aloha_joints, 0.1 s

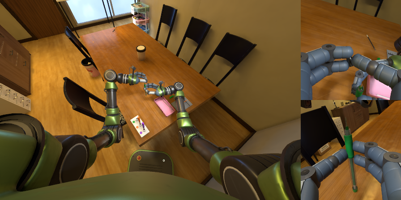R joints -8 21 77 93 -105 18, 589 83 153, 28 96 -9, 95 -29 -14, 5, tips 0 -12 145, 12 10 146, -12 10 146. L joints 8 18 106 81 -100 52, 635 89 222, 66 -65 -39, -66 -74 11, 0, tips 0 10 129, 12 -6 130, -12 -9 131. Torso joints 519. Base. Camera 104 7 741, 54 5 -84, 9 -100 0
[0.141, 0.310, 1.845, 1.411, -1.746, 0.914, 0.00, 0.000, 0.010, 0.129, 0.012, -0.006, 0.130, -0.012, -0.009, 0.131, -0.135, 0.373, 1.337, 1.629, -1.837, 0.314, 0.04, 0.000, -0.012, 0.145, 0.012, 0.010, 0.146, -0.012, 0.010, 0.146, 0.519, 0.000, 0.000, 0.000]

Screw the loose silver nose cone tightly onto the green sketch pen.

[0.179, 0.236, 1.826, 1.548, -1.731, 0.540, 0.00, 0.000, 0.008, 0.128, 0.012, -0.006, 0.130, -0.012, -0.006, 0.130, -0.135, 0.373, 1.337, 1.629, -1.836, 0.314, 0.00, 0.000, 0.002, 0.139, 0.012, -0.005, 0.140, -0.012, -0.002, 0.140, 0.519, 0.000, 0.000, 0.000]
